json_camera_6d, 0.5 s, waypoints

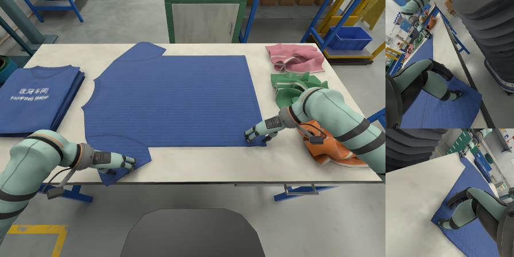R 220 40 545, 1 51 86, -100 1 1, 36, tips 13 15 104, 18 63 105, 3 63 105. L -217 129 492, -1 51 86, -97 21 -14, 36, tips 13 -15 104, 18 -63 105, 4 -63 105. Base. Head 0 49. Camera 1302, 0 -51 -86
{"right": {"position": [0.220, 0.040, 0.545], "rotation": [0.004, 0.861, -0.508, -1.000, 0.010, 0.008], "gripper": 0.036, "thumb": [0.013, 0.015, 0.104], "index": [0.018, 0.063, 0.105], "middle": [0.003, 0.063, 0.105]}, "left": {"position": [-0.217, 0.129, 0.492], "rotation": [0.252, 0.832, -0.495, -0.968, 0.210, -0.140], "gripper": 0.036, "thumb": [0.013, -0.015, 0.104], "index": [0.018, -0.063, 0.105], "middle": [0.004, -0.063, 0.105]}, "base": [0.000, 0.000, 0.000], "head": [0.000, 0.851]}

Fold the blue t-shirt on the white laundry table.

{"right": {"position": [0.214, 0.041, 0.546], "rotation": [0.002, 0.858, -0.514, -1.000, 0.004, 0.004], "gripper": 0.022, "thumb": [0.013, 0.021, 0.104], "index": [0.018, 0.054, 0.105], "middle": [0.003, 0.056, 0.105]}, "left": {"position": [-0.211, 0.128, 0.494], "rotation": [0.252, 0.831, -0.496, -0.968, 0.208, -0.142], "gripper": 0.021, "thumb": [0.013, -0.022, 0.104], "index": [0.018, -0.054, 0.105], "middle": [0.004, -0.055, 0.105]}, "base": [0.000, 0.000, 0.000], "head": [-0.005, 0.849]}
